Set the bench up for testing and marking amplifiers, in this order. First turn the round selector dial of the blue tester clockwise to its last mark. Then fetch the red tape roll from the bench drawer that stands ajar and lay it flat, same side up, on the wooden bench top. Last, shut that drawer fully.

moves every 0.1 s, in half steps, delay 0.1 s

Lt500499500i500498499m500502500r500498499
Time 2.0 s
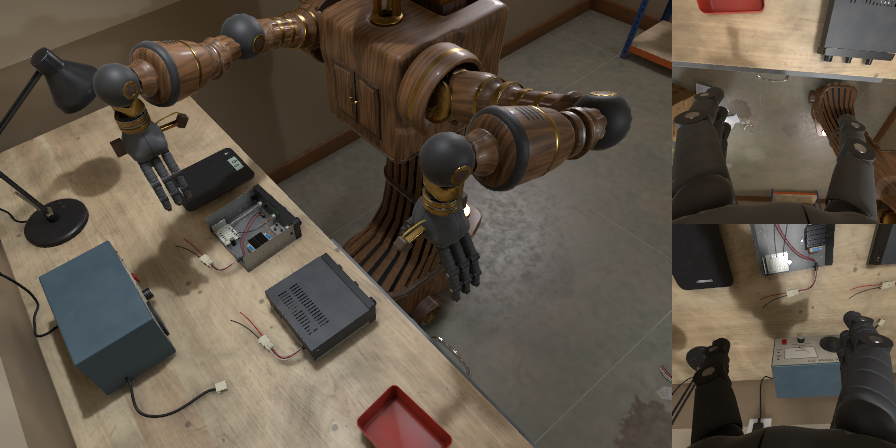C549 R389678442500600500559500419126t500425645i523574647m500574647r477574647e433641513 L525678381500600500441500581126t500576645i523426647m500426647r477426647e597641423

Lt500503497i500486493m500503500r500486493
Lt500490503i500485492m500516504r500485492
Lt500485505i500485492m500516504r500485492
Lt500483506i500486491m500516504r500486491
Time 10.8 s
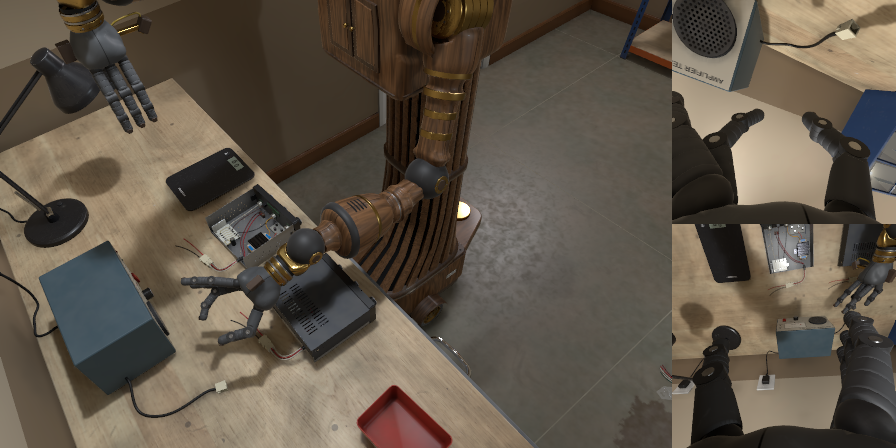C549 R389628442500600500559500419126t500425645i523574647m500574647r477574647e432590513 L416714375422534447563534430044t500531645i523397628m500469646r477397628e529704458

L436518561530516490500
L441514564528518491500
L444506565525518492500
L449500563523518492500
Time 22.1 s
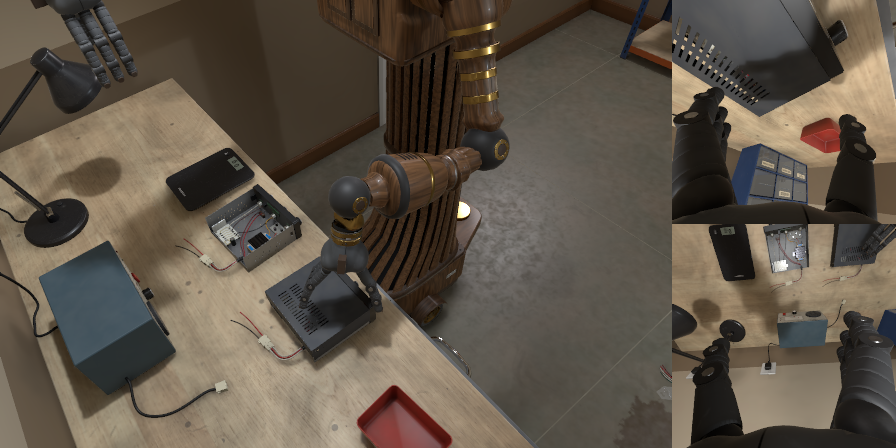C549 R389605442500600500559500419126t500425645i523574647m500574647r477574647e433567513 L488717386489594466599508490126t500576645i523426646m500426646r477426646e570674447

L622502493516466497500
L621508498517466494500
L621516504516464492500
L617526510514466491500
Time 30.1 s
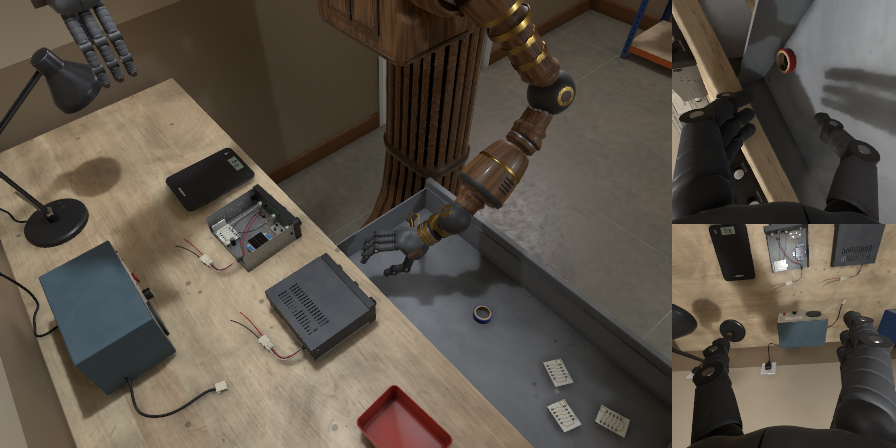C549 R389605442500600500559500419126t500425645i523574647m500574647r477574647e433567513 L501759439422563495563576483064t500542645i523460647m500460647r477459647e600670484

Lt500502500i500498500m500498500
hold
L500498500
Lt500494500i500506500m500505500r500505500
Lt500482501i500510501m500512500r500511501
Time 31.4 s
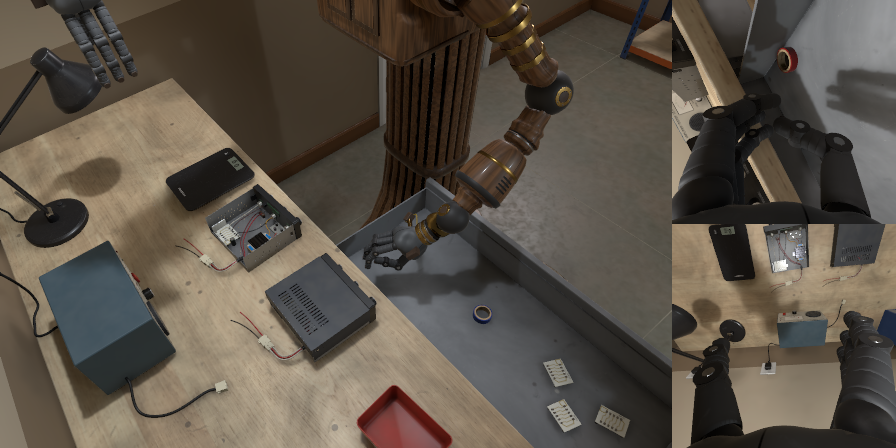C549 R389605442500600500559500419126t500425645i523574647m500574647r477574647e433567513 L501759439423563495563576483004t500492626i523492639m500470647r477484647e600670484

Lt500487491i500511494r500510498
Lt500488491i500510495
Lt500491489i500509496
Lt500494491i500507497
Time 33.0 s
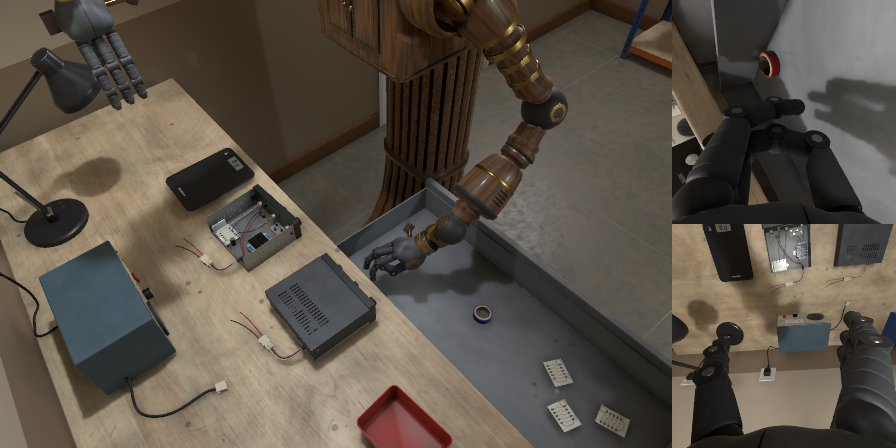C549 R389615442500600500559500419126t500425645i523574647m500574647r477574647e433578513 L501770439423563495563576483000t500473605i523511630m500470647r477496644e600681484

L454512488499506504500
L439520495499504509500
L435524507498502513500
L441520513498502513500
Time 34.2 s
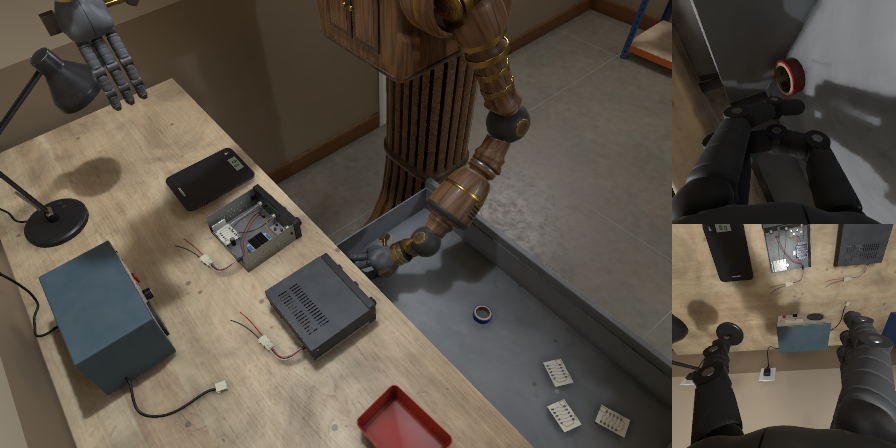C549 R389616442500600500559500419126t500425645i523574647m500574647r477574647e432578513 L480776441414551497551584479000t500474605i523511630m500470647r477496644e579693488

L459502516496500512500
L468512513492502507500
L484522508489506499500
L508516499487508494500
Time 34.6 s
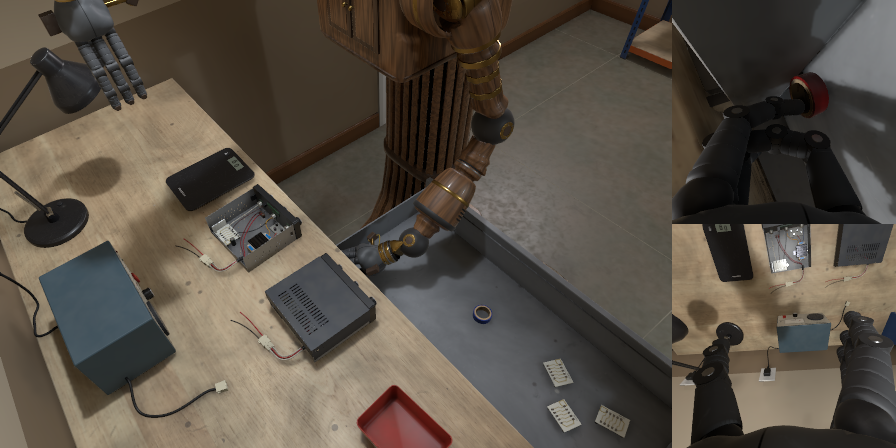C549 R389616442500600500559500419126t500425645i523574647m500574647r477574647e433578513 L473778444411546496545586475000t500473605i523511630m500470647r477496644e572695490

L531506492486508490500
L544500487487510487500
L550500486489510487500
L559500481489508485500
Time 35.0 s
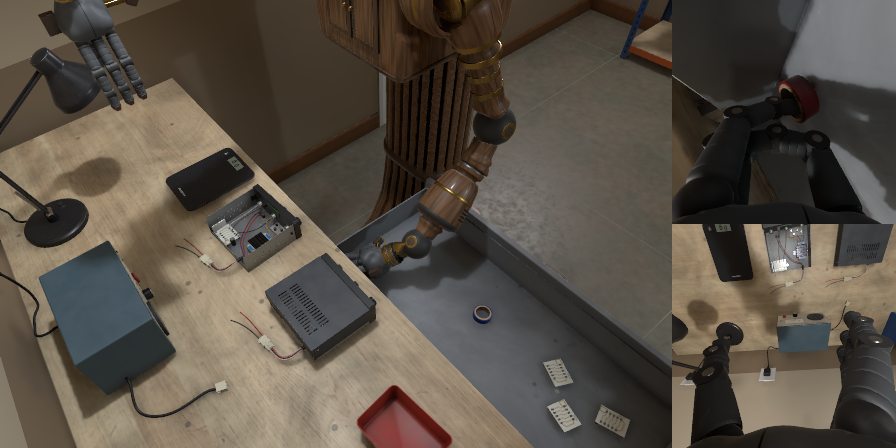C549 R389616442500600500559500419126t500425645i523574647m500574647r477574647e433578513 L479780442415552497549579464000t500473605i523511630m500470647r477496644e578693487

L567502480491506484500
L561500480495506485500
L547500484498504486500
L523498492499502490500
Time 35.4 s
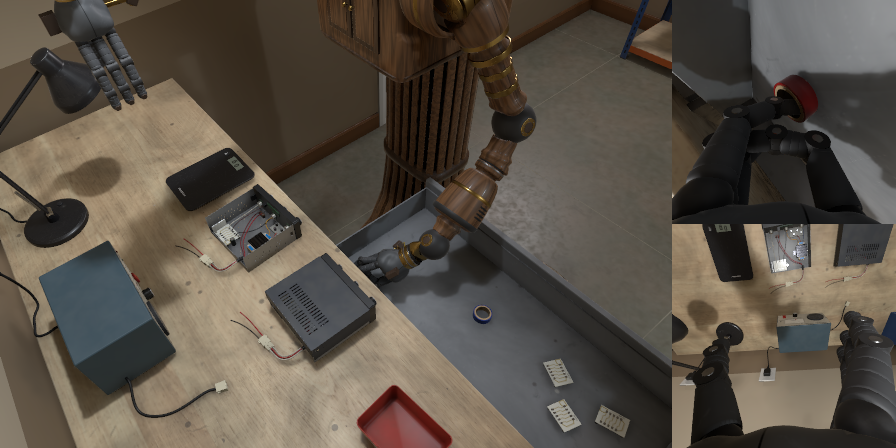C549 R389616442500600500559500419126t500425645i523574647m500574647r477574647e432578513 L493780438421562498556570457000t500473605i523511630m500470647r477496644e587689483

L502494499
L494494502
hold
hold
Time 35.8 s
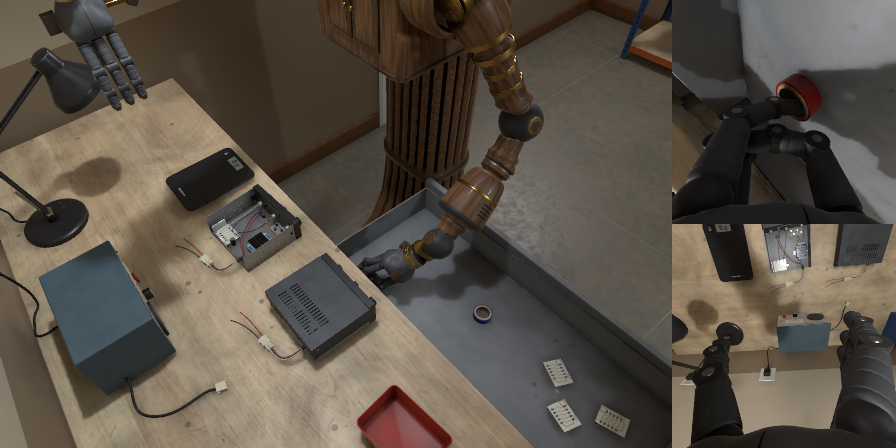C549 R389616442500600500559500419126t500425645i523574647m500574647r477574647e433578513 L494779437423564498558569456000t500473605i523511630m500470647r477496644e588688483

hold
hold
R501488502e500488500 L500488500e503490501
R501472502e500472500 L500472500e503474501
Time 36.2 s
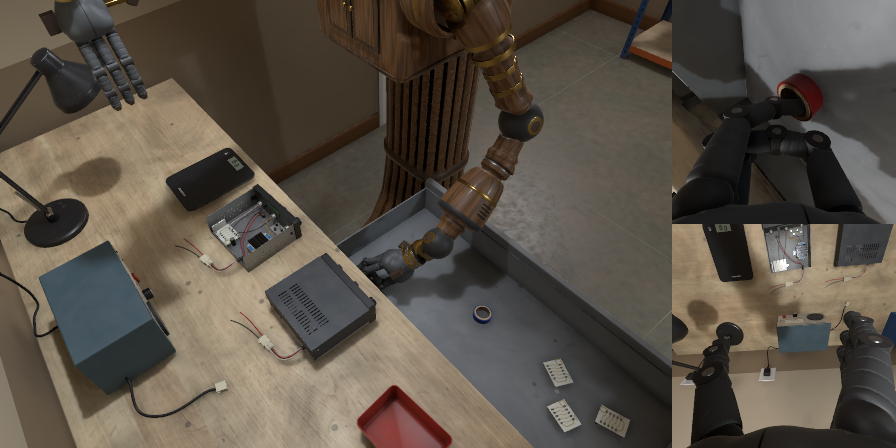C549 R389615442500600500559500419126t500425645i523574647m500574647r477574647e433577513 L494778437423564498558569456000t500474605i523511630m500470647r477496644e588688483

R501458502e497468499 L501460502e503460501
R500454500e497470497 L503456501e503458501
R500462500e500456500 L503462501e498460501
R500476500e503460501 L500476500e496472501
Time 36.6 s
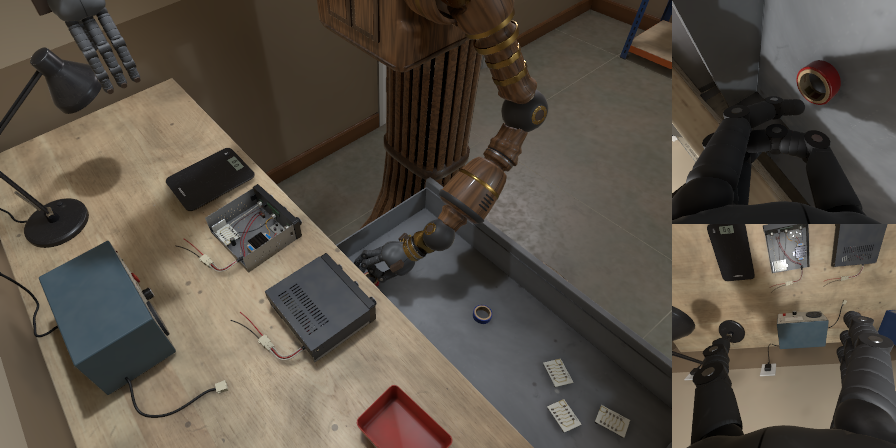C549 R389606442500600500559500419126t500425645i523574647m500574647r477574647e432569513 L494770437423564498558569456000t500473605i523511630m500470647r477496644e589679483

hold
hold
hold
hold
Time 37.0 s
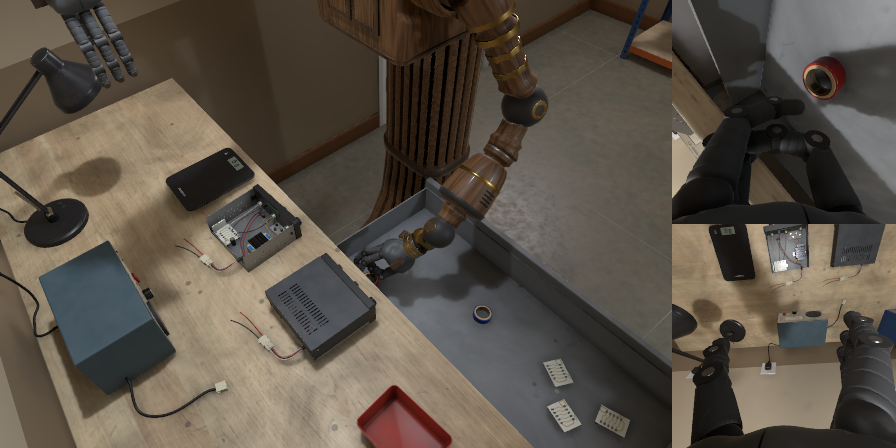C549 R389605442500600500559500419126t500425645i523574647m500574647r477574647e433567513 L494769437423564498558569456000t500473605i523511630m500470647r477496644e588678483

hold
L503496503499504492500t500529533i500471516m500511500r500486502
L506494506500508481500t500553539i500466514m500502500r500478502
L509496508501508472500t500553532i500463512m500492500r500473502
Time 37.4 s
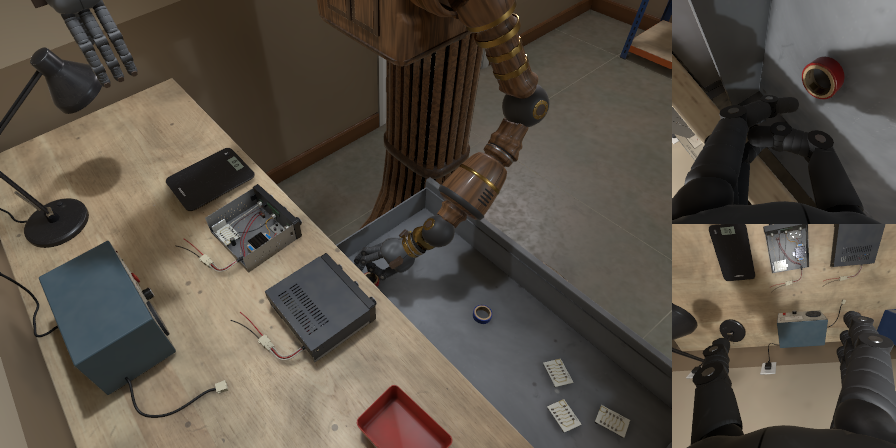C549 R389605442500600500559500419126t500425645i523574647m500574647r477574647e433567513 L494768438427569500561565454000t500492630i523490642m500476647r477485646e589677483

R500500500 L509498510500508468500t500550515i500468505m500482500r500473501
L508496510499506465500t500533504i500478502
L506494511499504458500
L504492511498504454500
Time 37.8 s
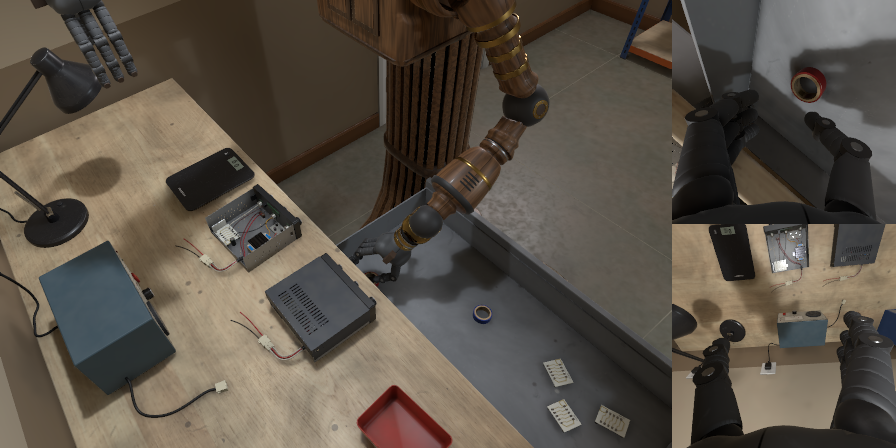C549 R389605442500600500559500419126t500425645i523574647m500574647r477574647e433567513 L497768440448586503574546451062t500540645i523460647m500459647r477460647e587678485

L501492510496502451500
L499490509494500449500t500502500
L498490507494498451500
L497490505495498460500
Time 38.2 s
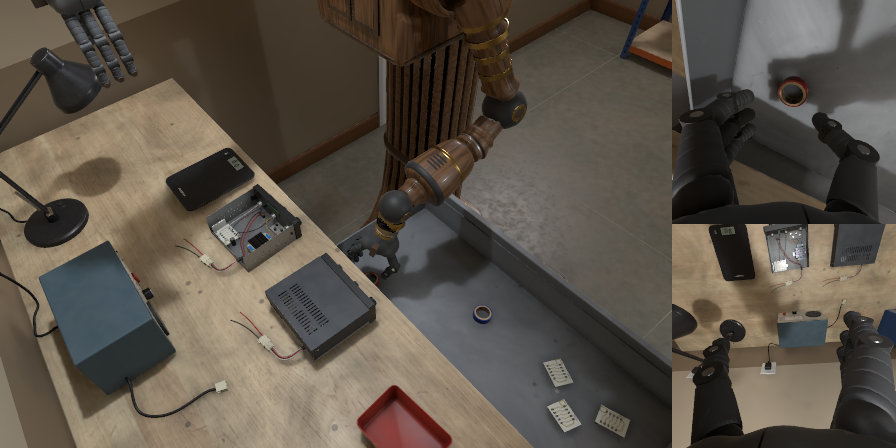C549 R389605442500600500559500419126t500425645i523574647m500574647r477574647e433567513 L498766442482598499585515449067t500543645i523458647m500458647r477458647e575684491

L497492505496498470500
L497496505499498479500
L499498503501500489500
hold
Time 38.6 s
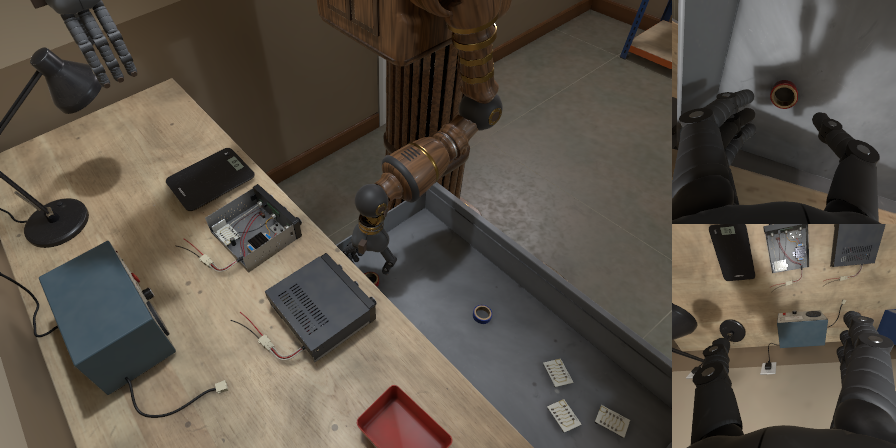C549 R389605442500600500559500419126t500425645i523574647m500574647r477574647e433567513 L497765443498600497587501451068t500543645i523458647m500458647r477458647e567686493

hold
hold
L498522501498500501500
L496548499
L497558499
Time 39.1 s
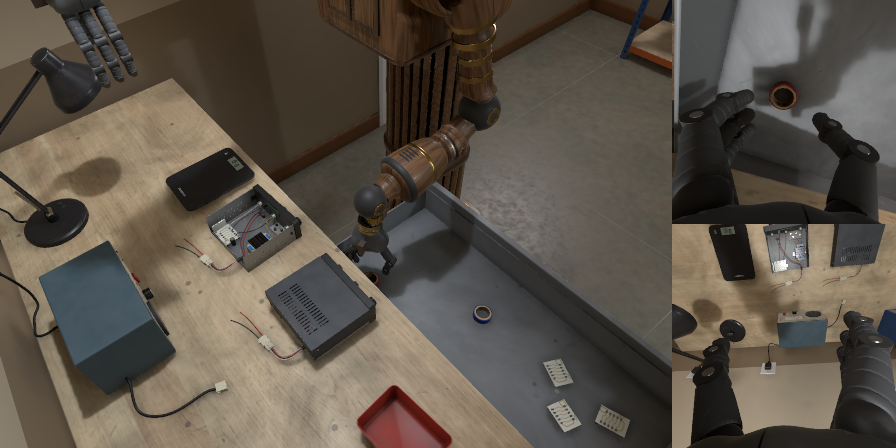C549 R389605442500600500559500419126t500425645i523574647m500574647r477574647e433567513 L497769443498600497587500450068t500543645i523458647m500458647r477458647e564687493

L497556499
L499546498
L500532500
L501518502
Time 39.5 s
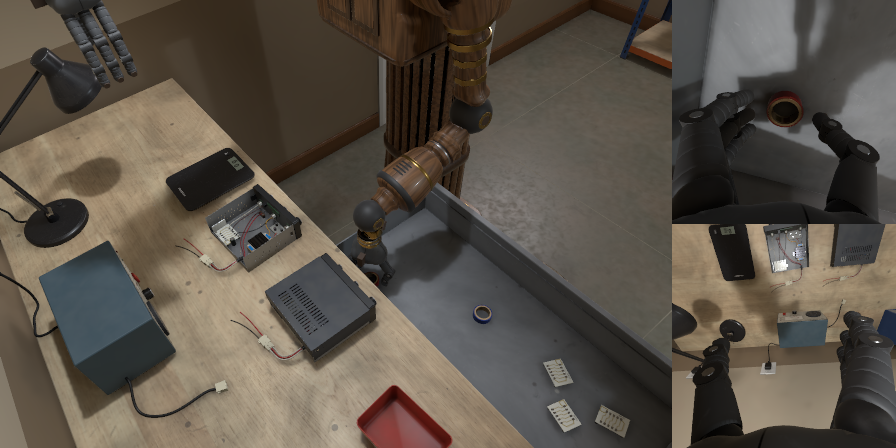C549 R389605442500600500559500419126t500425645i523574647m500574647r477574647e433567513 L497780442498600497587500450068t500543645i523458647m500458647r477458647e560687492

L500504500
hold
hold
Lt500496500i500504500m500504500r500504500
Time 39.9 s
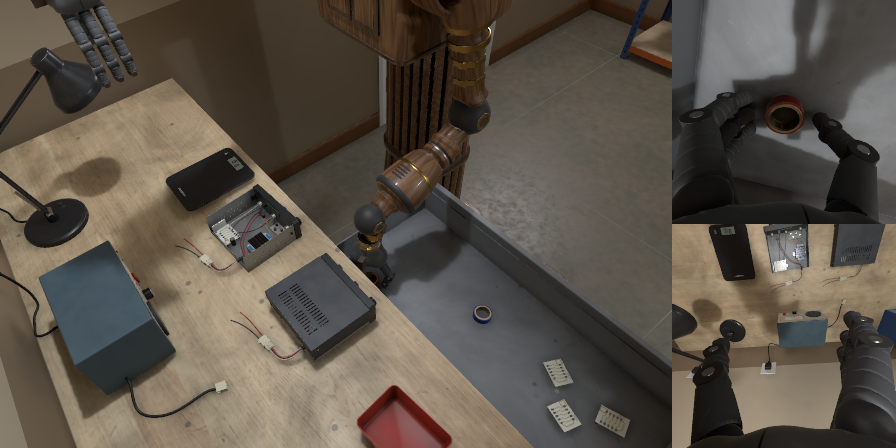C549 R389605442500600500559500419126t500425645i523574647m500574647r477574647e433567513 L497781442498600496587500450068t500543645i523458647m500458647r477458647e560687492

Lt500488500i500512500m500512500r500512500
Lt500488500i500512500m500512500r500512500
Lt500488500i500512500m500512500r500512500
Lt500497500i500501500m500502500r500502500
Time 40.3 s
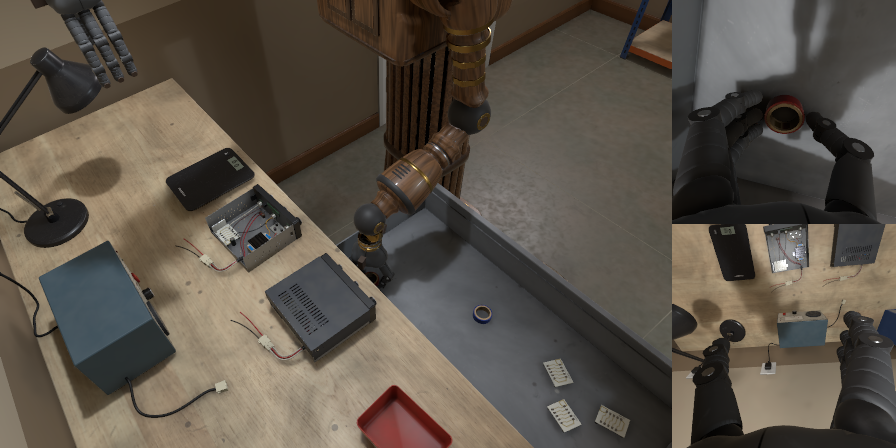C549 R389605442500600500559500419126t500425645i523574647m500574647r477574647e433567513 L497781442498600496587500450045t500533645i523470647m500470647r477470647e560687492

Lt500489498i500505499m500506499r500506499
Lt500480494i500509497m500511497r500509497
Lt500474491i500514497m500516496r500513497
L500498500t500478491m500518495r500510497
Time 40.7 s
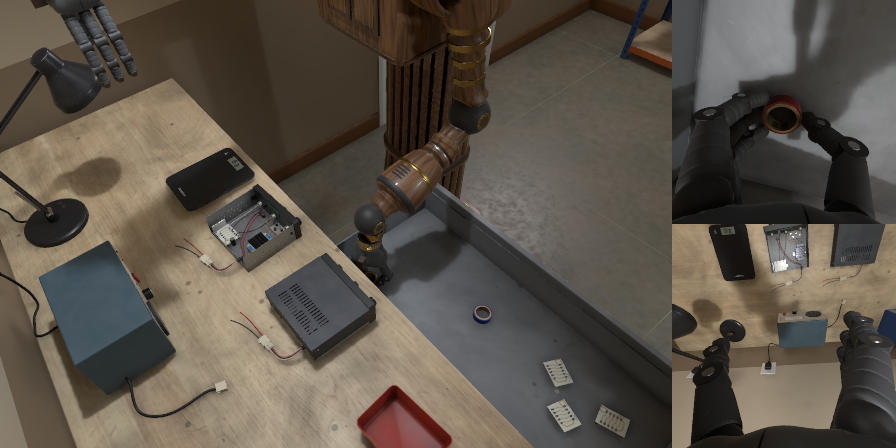C549 R389605442500600500559500419126t500425645i523574647m500574647r477574647e433567513 L497781442498600496587500450041t500526644i523477645m500467647r477477645e560687492

L504484501498498501500t500478492i500509498m500524494r500511497
L510468499498494501500t500479493r500509498
L516458497501492502500t500480493i500508498m500523494
L521452493501490502500t500481494i500507499m500522495r500507499
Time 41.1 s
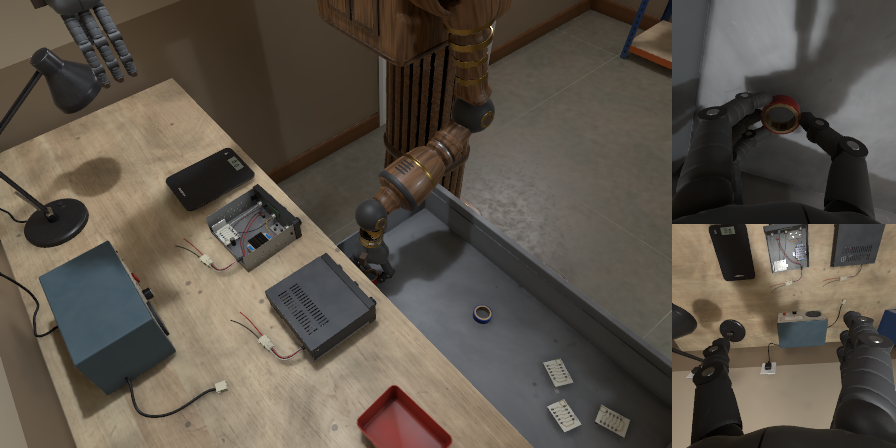C549 R389605442500600500559500419126t500425645i523574647m500574647r477574647e433567513 L499776442497600496588500453041t500526644i523478645m500468647r477478645e564687492

L532440483500484500500t500482494
L543430471501476497500i500506498m500521495
L549424458501472497500t500483495i500505498m500520495r500506498
L549424446500472500500t500484495r500505498
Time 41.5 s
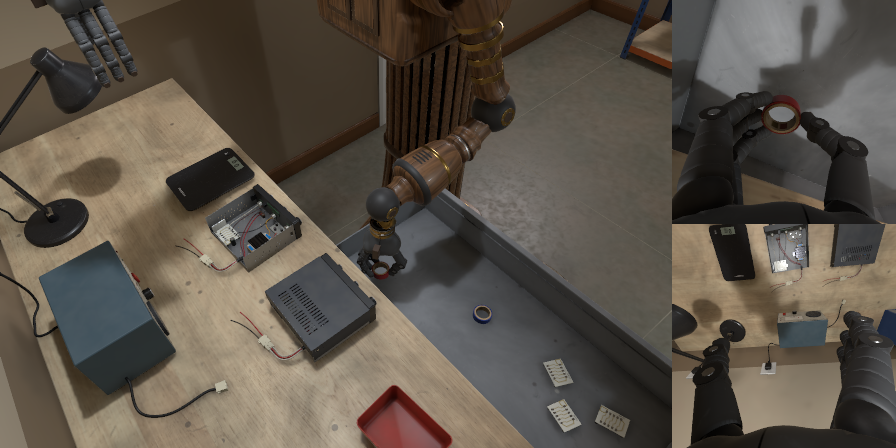C549 R389605442500600500559500419126t500425645i523574647m500574647r477574647e432567513 L507761436499600495595500468041t500527644i523478645m500468647r477478646e577683486

L549428438500470500500t500485496i500504499m500519496
L545430432502470499500
L542432429502470499500r500504499
L540434424500470500500
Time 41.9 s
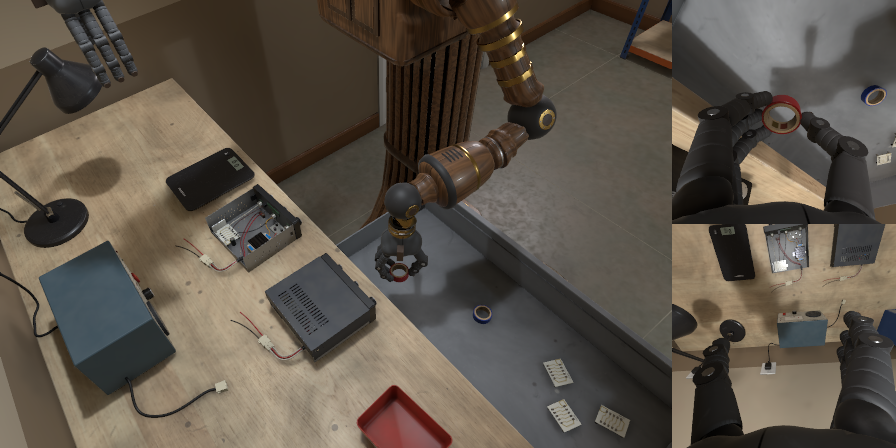C549 R389605442500600500559500419126t500425645i523574647m500574647r477574647e433567513 L517745421500600496600500490041t500528644i523478645m500469647r477479645e591672464

L532436420500468500500
L525438416500466500500i500503499
L512446410500466500500t500485496m500518496
L498456406500464500500
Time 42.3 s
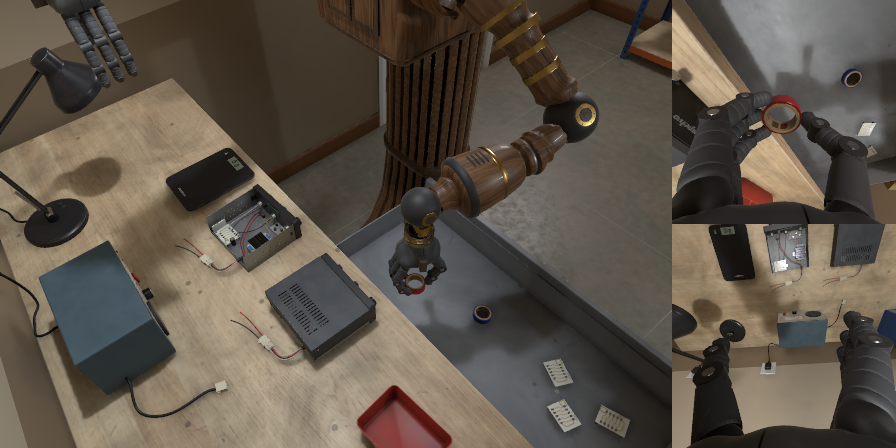C549 R389605442500600500559500419126t500425645i523574647m500574647r477574647e433567513 L522732402501600495599500516041t500528645i523478645m500469647r477478645e597656443

L479472404500462500500
L460492406500462500500
L446516414498462501500
L440534427498464501500
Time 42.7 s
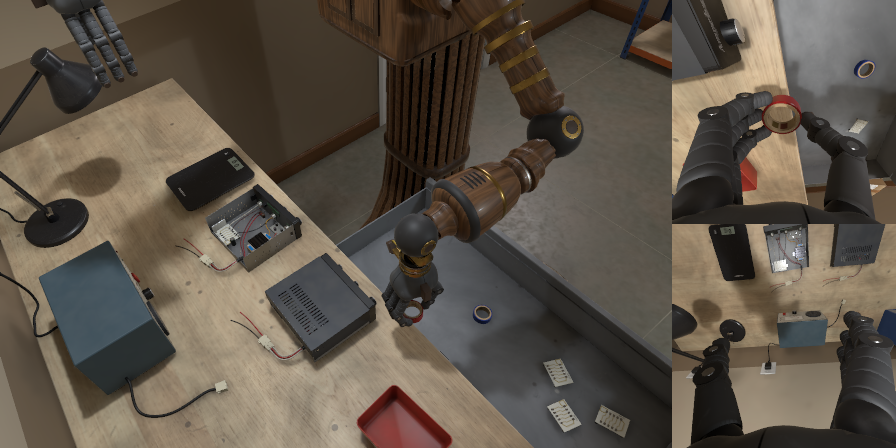C549 R389605442500600500559500419126t500425645i523574647m500574647r477574647e433567513 L515730382502600496590500544041t500528645i523478645m500469647r477478645e581662437

L447544448499468498500
L459546465499474498500
L475540481497482499500
L487530492497488499500
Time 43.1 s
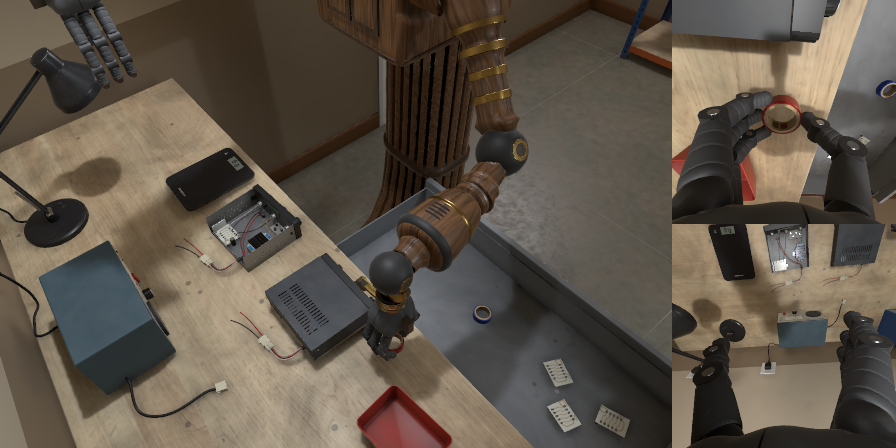C549 R389605442500600500559500419126t500425645i523574647m500574647r477574647e433567513 L506739373503600497579499561041t500528645i523478645m500469647r477478645e562670437

L494522496498492501500
L497516497
L498510501498498501500
hold
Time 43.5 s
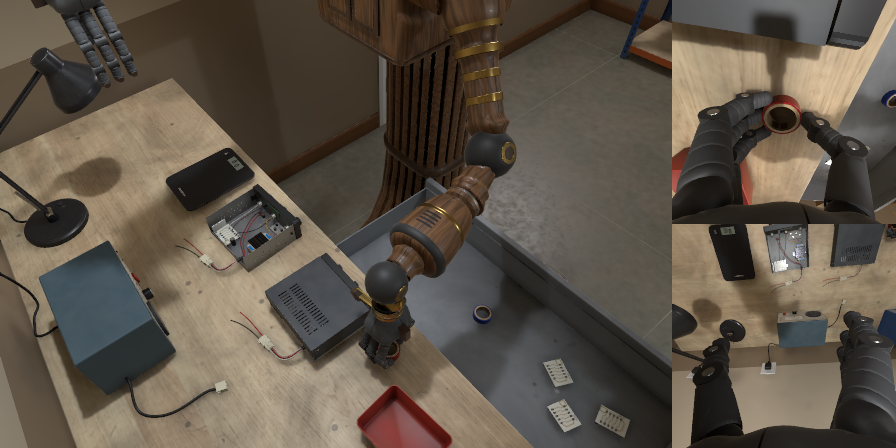C549 R389605442500600500559500419126t500425645i523574647m500574647r477574647e432567513 L505743372503600497577500564041t500528645i523478645m500469647r477478645e559671438

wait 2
Lt500489497i500502499m500513497r500502499
L500498500t500496499i500501500m500505499r500501500
L500496500t500501500i500499500m500499500r500499500
L501494502t500502500i500498500m500498500r500498500
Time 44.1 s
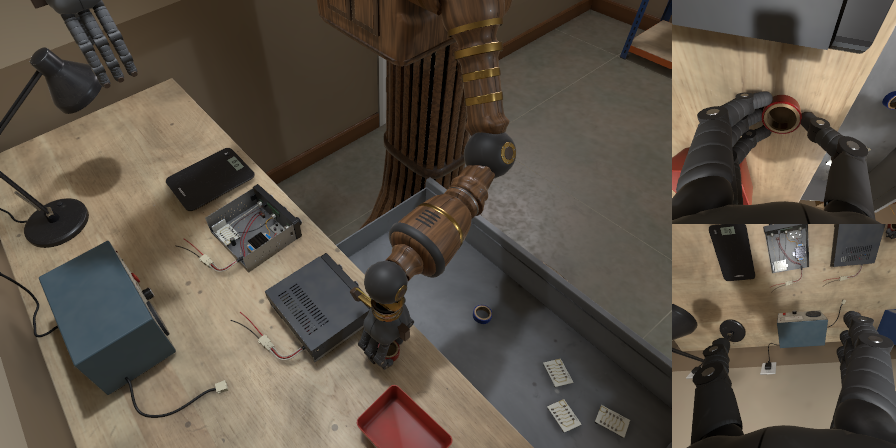C549 R389605442500600500559500419126t500425645i523574647m500574647r477574647e432567513 L504743372503600496577500564043t500528645i523478645m500468647r477478646e559671438

L503490501501500497500t500503500i500497500m500497500r500497500
L504484505501500496500t500504500i500495500m500496500r500496500
L510470511500502494500t500512500i500484501m500489500r500483501
L521458525501502489500t500519500i500477501m500483499r500477501
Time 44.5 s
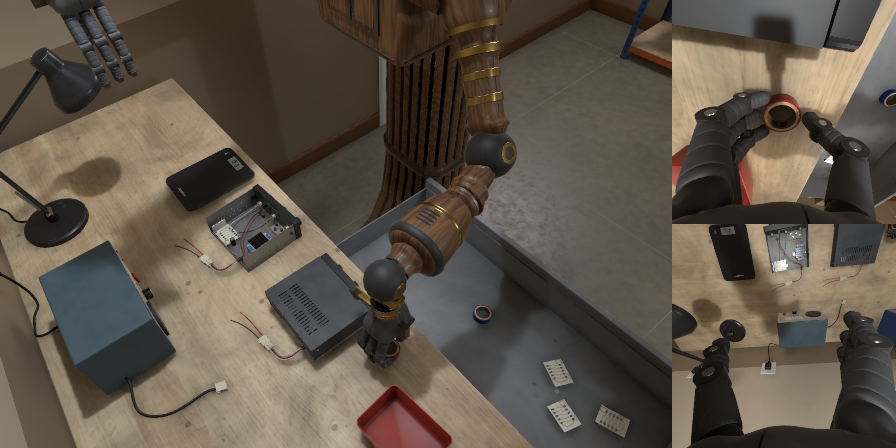C549 R389605442500600500559500419126t500425645i523574647m500574647r477574647e433567513 L505740373505600496577499564050t500532645i523473645m500464647r477474646e560670438

L540456546501504485500t500525500i500473500m500477499r500472500
L559460565503504482500t500527500i500477500m500475499r500472500
L577470580504504482500t500530500i500472500m500477500r500473500
L586480589504504480500t500519500i500480500r500484500
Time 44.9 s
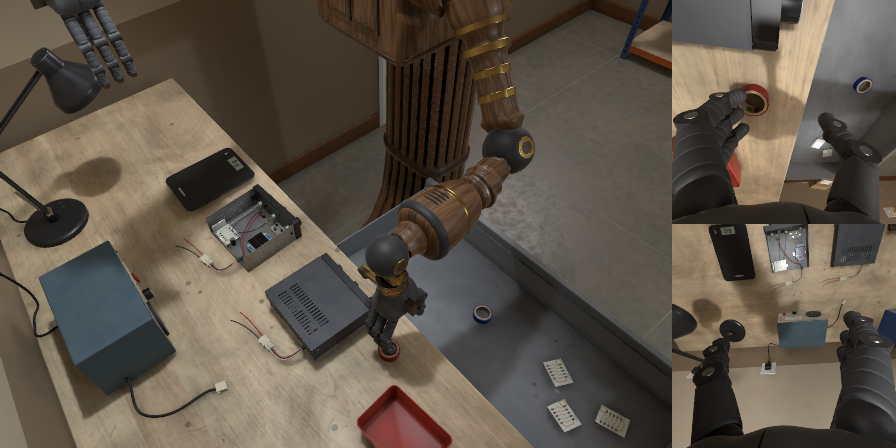C549 R389605442500600500559500419126t500425645i523574647m500574647r477574647e433567513 L515731384516599497578490562104t500559646i523443647m500437647r477440647e575668441

L588490595504504480500r500491500
L588498595504502480500t500505499i500497500r500497500
L588502595506502479500i500499500
L588502595506502479500t500502499
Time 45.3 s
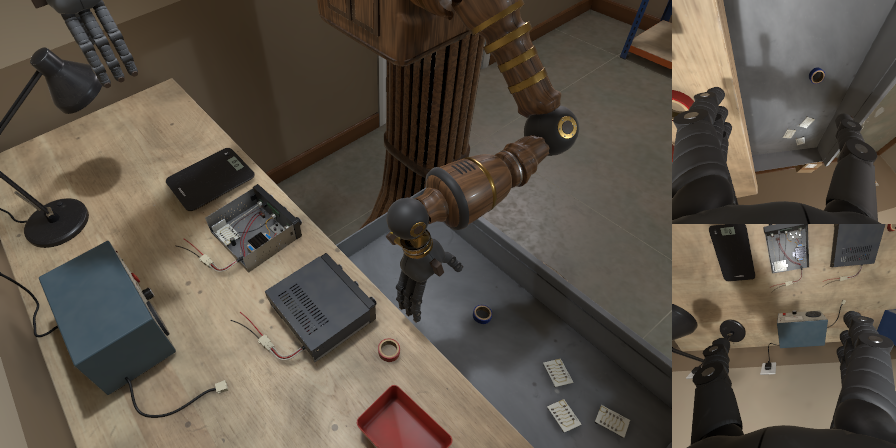C549 R389605442500600500559500419126t500425645i523574647m500574647r477574647e433567513 L533729402529596497577479560126t500574646i523426647m500426647r477427647e590662445

L590504593504502482500
L590506593504502482500
L590506593506502481500
L590506593505502484500
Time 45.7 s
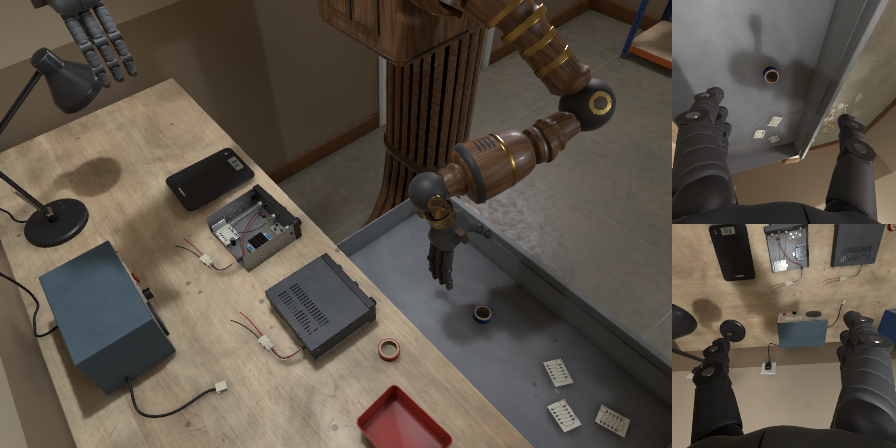C549 R389605442500600500559500419126t500425645i523574647m500574647r477574647e433567513 L555730424543590499574465557126t500575645i523426647m500426647r477426647e608650452

L591506590506502485500
L591508590506502485500
L591512590506502487500
L593514589507500489500
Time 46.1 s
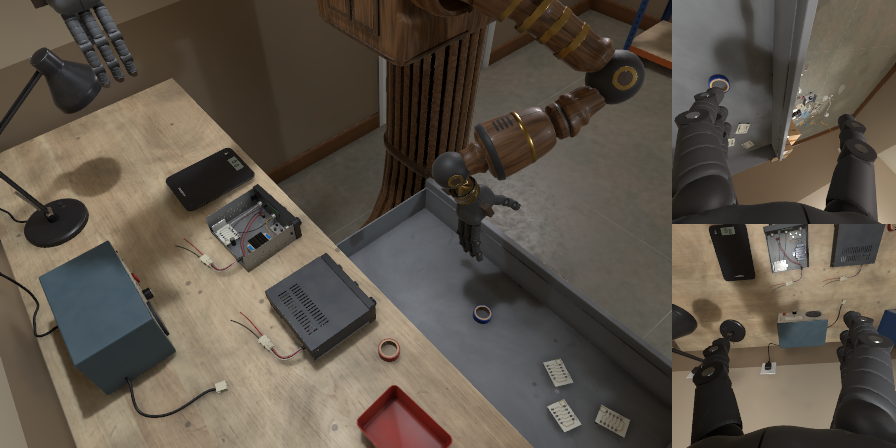C549 R389605442500600500559500419126t500425645i523574647m500574647r477574647e433567513 L573732442552585501571456555126t500575645i523426647m500426647r477426647e617643457

L593520585507498489500
L590530582507496489500
L585550577508494493500
L576570570506494498500
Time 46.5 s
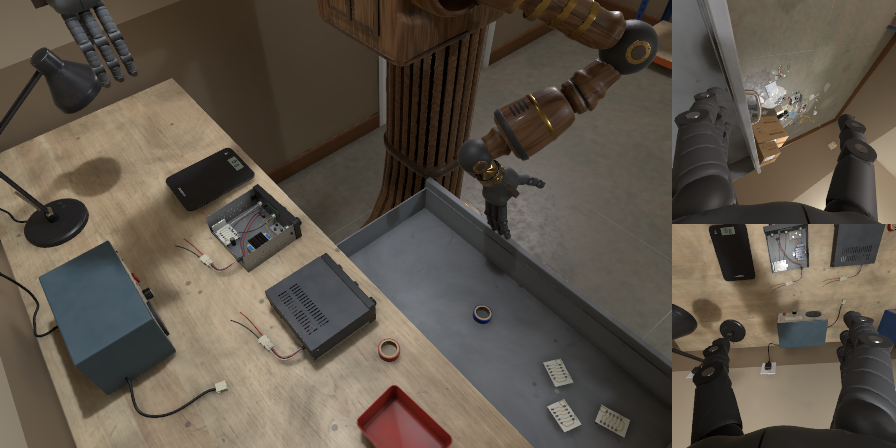C549 R389605442500600500559500419126t500425645i523574647m500574647r477574647e433567513 L596738462559580507566447553126t500575645i523426647m500426647r477426647e626637477

L556592553497494511500
L535604535490494527500
L513596515486496534500
L497576499484496535500
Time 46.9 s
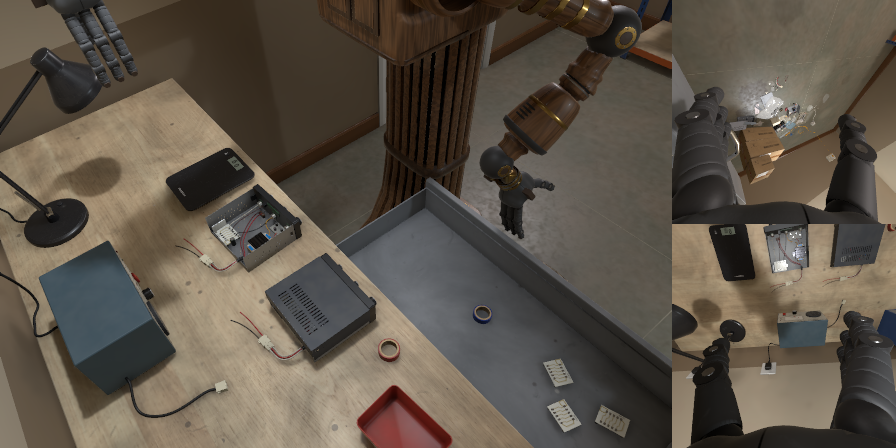C549 R389605442500600500559500419126t500425645i523574647m500574647r477574647e433567513 L606759472549587507569456558126t500576645i523426647m500426647r477426647e625641493

L491552490487496530500
L491532490492498521500
L494514496496498512500
hold
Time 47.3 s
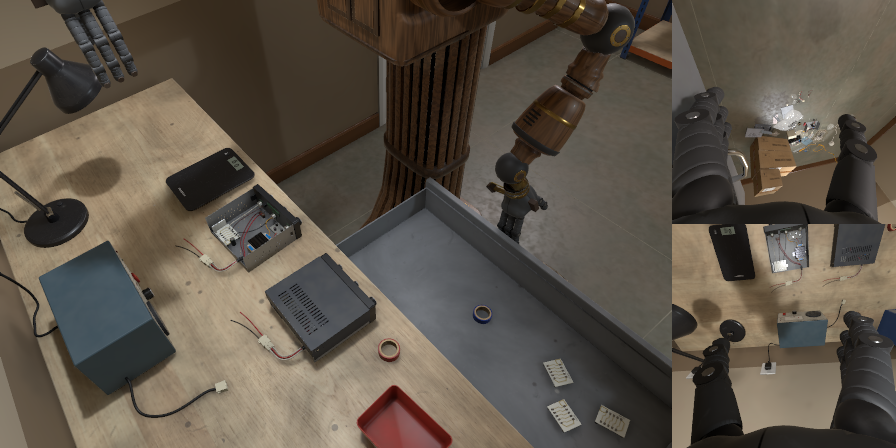C549 R389605442500600500559500419126t500425645i523574647m500574647r477574647e433567513 L604769471533594501574474562126t500576645i523426647m500426647r477426647e625641494

hold
hold
L482504485499502504500
L463508470497502509500
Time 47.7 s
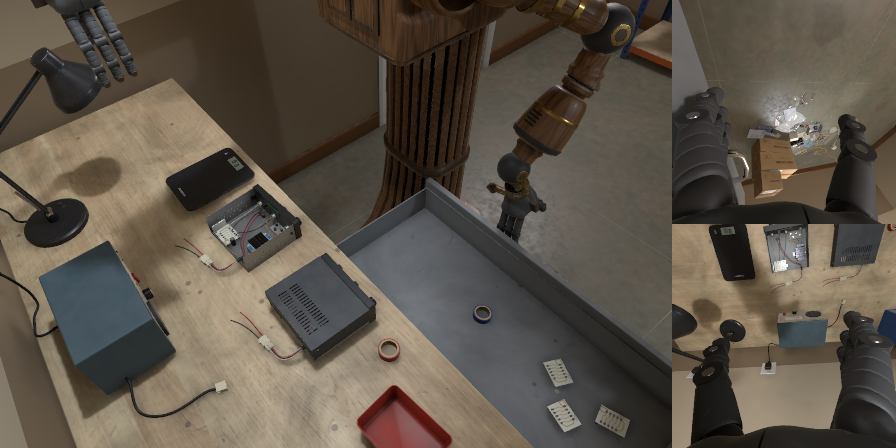C549 R389605442500600500559500419126t500425645i523574647m500574647r477574647e433567513 L604769471530595500575476562126t500576645i523426647m500426647r477426647e625642493

L443510456494502515500
L423514439492504520500r500498499
L409518429492504520500i500494497m500495497
L409518429492504520500i500493497m500494497r500495497
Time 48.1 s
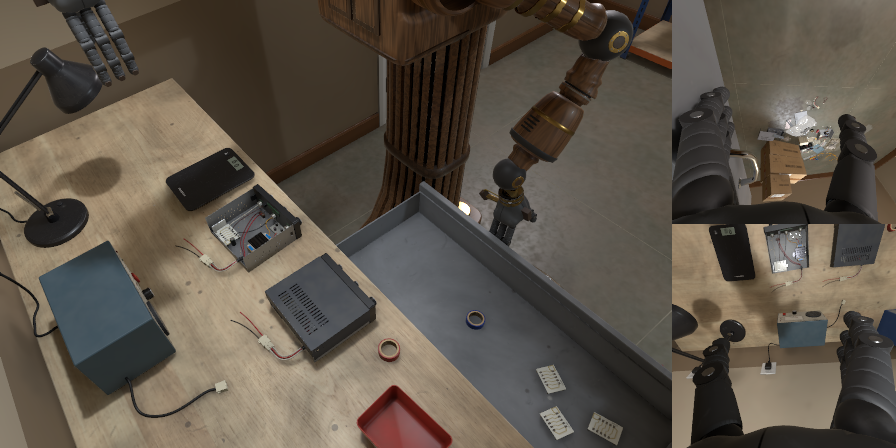C549 R390604442500600500559500419126t500425645i523574647m500574647r477574647e433567513 L591772461519598495578488561126t500575645i523430648m500430648r477429648e622647489

L411516428492504520500i500494497
R500500500 L412516430490504520500i500494498m500495498r500495498
L412516432490502522500m500495498
L412516432492502521500i500494498m500495498
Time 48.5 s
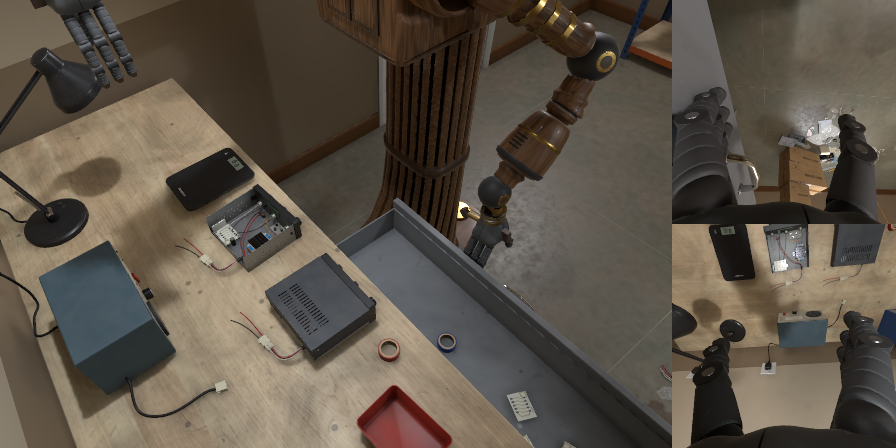C549 R389605442500600500559500419126t500425645i523574647m500574647r477574647e433567513 L572776446505599489580503559126t500575645i523427647m500427647r477427647e616655485

L412516432492502520500
L410518431490502520500m500496499
L410518431490502520500
L410516431490502520500
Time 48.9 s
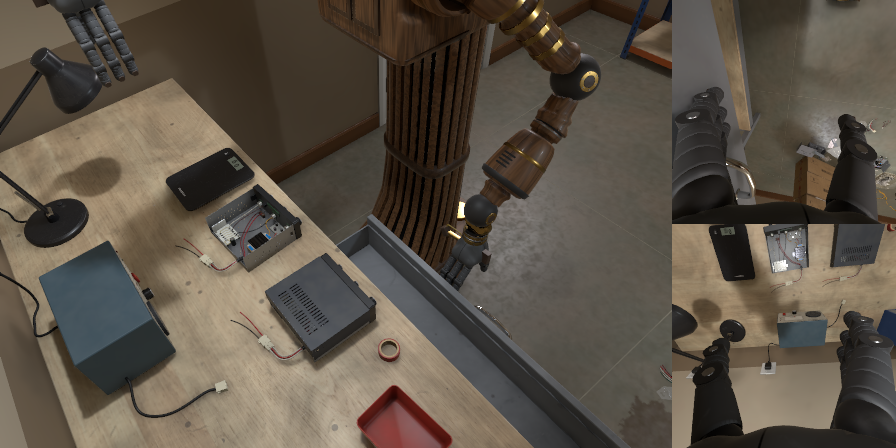C549 R389605442500600500559500419126t500425645i523574647m500574647r477574647e433567513 L554780432490598482580519557126t500576645i523426647m500425646r477425646e607664481

L410516433492502521500m500497499
L411516435492502521500
L411516435492502520500
L412514437491500518500m500498499
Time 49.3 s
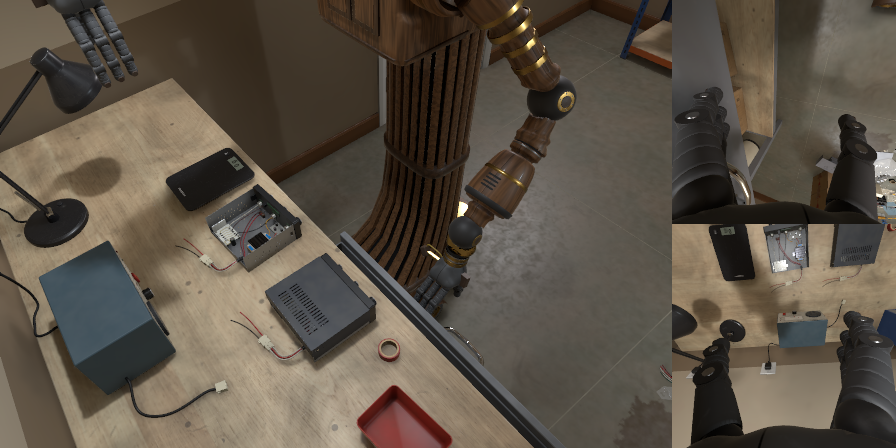C549 R389604442500600500559500419126t500425645i523574647m500574647r477574647e433567513 L535784418475594477576534555126t500576645i523425646m500425647r477425646e594673476

L420512442491500518500i500498499r500499500
L431510449492500515500m500499499
L450508464495500510500r500501500
L464506474496500508500i500499499m500500499
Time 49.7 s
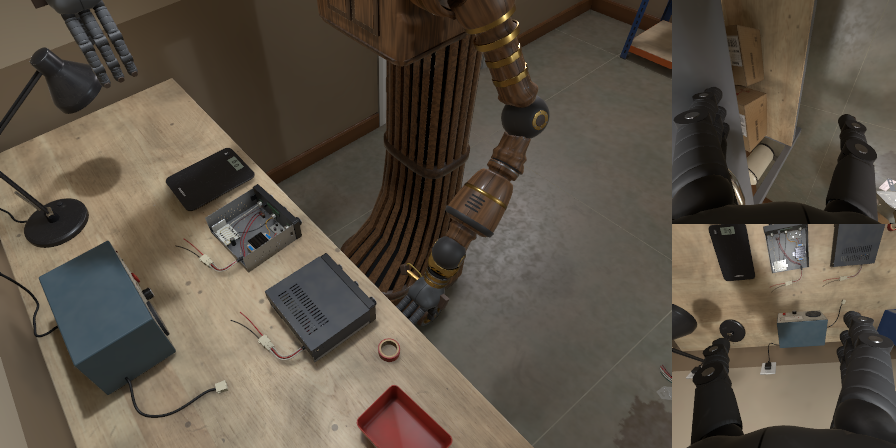C549 R389605442500600500559500419126t500425645i523574647m500574647r477574647e433567513 L519786407464589472572546552126t500576645i523424646m500424646r477424646e582679472

L475506483497500505500i500501500m500501500
L480504485499500504500i500502501m500502501
L489500491499500503500i500502501
hold
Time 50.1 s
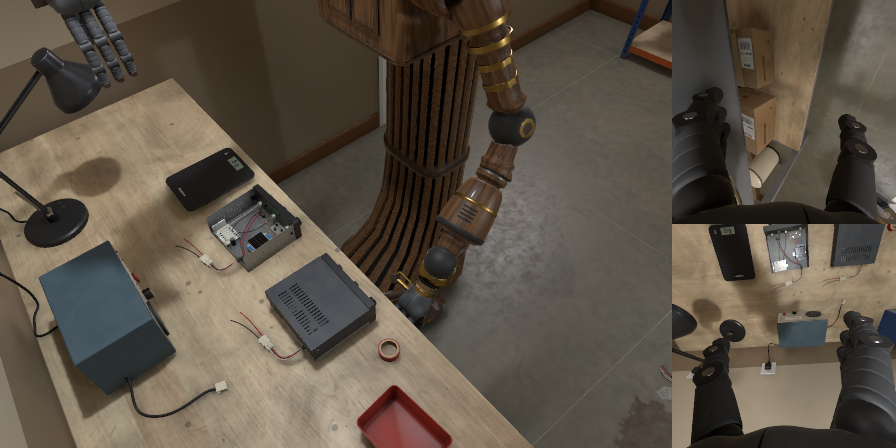C549 R389605442500600500559500419126t500425645i523574647m500574647r477574647e433567513 L514787403460587471570550552126t500576645i523427647m500427647r477427647e578680470

hold
Li500497499m500497499
L497498499
L509494508i500496499m500496499r500497499
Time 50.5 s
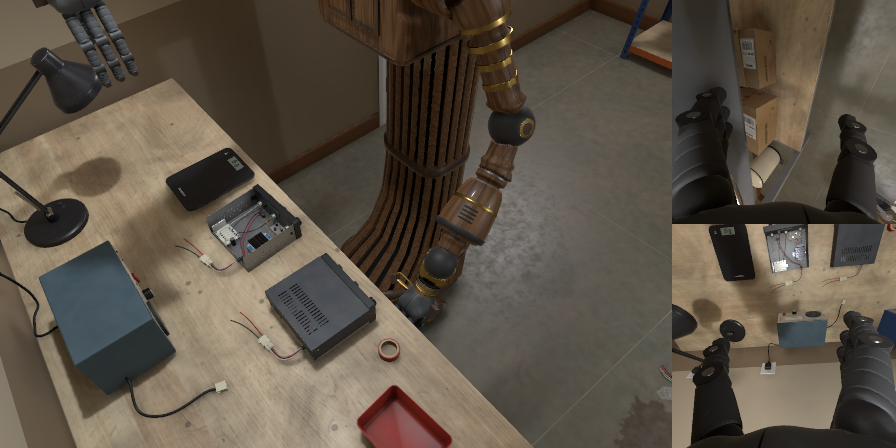C549 R389605442500600500559500419126t500425645i523574647m500574647r477574647e433567513 L514787403460586470570550551126t500576645i523428647m500428647r477428647e578680470

L525488517r500496499
L544482532i500498499m500499499r500499500
L554478541i500501500m500501500
L556476543
